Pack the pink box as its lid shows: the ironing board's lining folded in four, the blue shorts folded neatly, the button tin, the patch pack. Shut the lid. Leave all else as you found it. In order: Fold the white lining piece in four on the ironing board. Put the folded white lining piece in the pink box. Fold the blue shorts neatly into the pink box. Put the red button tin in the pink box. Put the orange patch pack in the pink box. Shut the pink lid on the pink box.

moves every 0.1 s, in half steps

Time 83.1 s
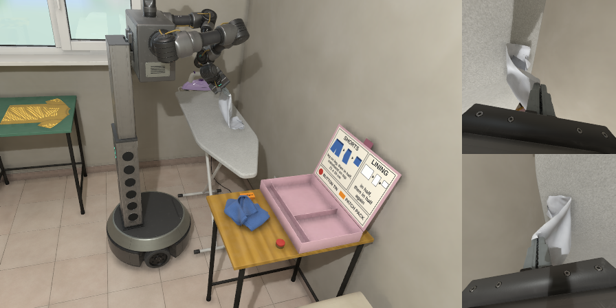C532 R511685715555574539428566477002e514588681 L504685738568574499572434523002e473598789

R447558482496500514500 L447560482496500514500e510542478
R445558481494500513500 L447558482496500514500e507538475
R445558481493500515500 L447556482496500514500e504544482
R447556482496500514500 L447556482496500514500
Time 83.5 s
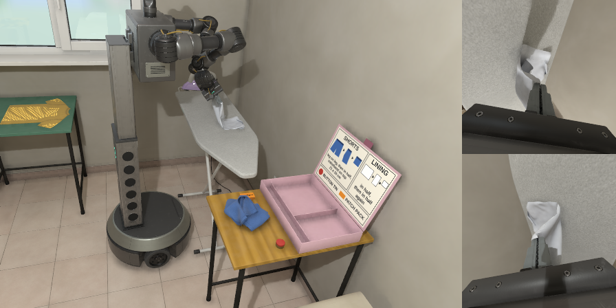C532 R500697711548580536422558475002e512599686 L492697734560580497578442525002e474607785

R450556484497500512500e496564505 L448556483496500514500
R452552485497500512500e493560501 L454552486497500512500
R456548486495500511500e493552501 L456548486498500510500
R456550485496500509500 L454550486498500510500
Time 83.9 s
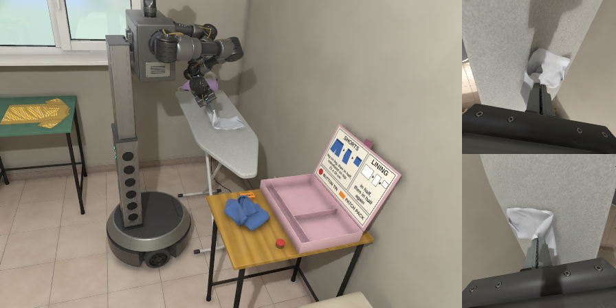C532 R489709708541585534417550474002e510612687 L482709731553585495582450526002e474618782

R455550484498500510500 L455550484495500511500
R454548486498500510500 L456548485495500511500e474560514
R456548486496500509500e495556487 L456548486498500510500e469572519
R456548486498500510500e501570470 L454548486498500510500e468568516
